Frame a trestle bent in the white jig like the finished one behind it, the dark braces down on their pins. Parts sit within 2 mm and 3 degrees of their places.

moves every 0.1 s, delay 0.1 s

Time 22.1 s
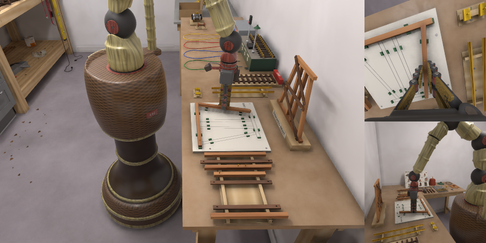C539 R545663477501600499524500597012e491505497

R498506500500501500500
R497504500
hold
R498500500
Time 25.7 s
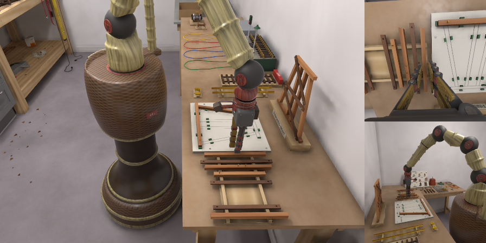C539 R547660409501600500500500600017e492517463

hold
hold
R497501500
R497505499499499499500
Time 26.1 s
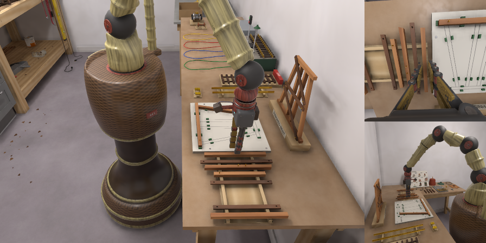C539 R547660409501600500500500600017e492518463

R497508499
R498508500500500500500
R499507500
R499506500
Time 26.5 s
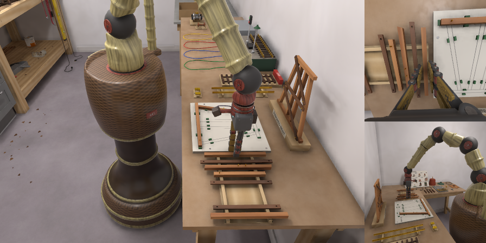C539 R547664409501600500500500600017e492520461

hold
hold
R499498501500500500483
hold
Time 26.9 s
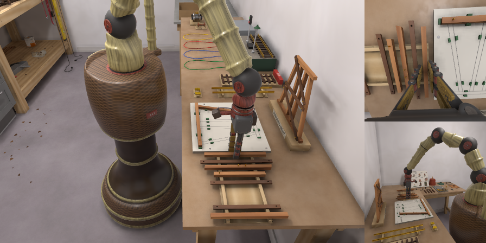C539 R547666409501600500500500600017e493521461

hold
hold
R498498500
hold
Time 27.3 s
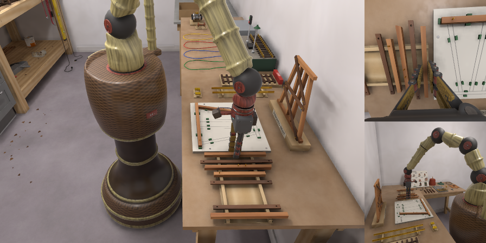C539 R547666409501600500500500600013e493521461

hold
hold
hold
hold
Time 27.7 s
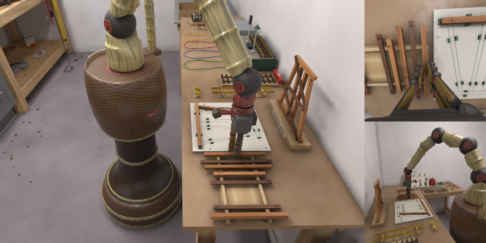C539 R547666409501600500500500600012e493521461

hold
hold
R499491500
R499483501
R498476506
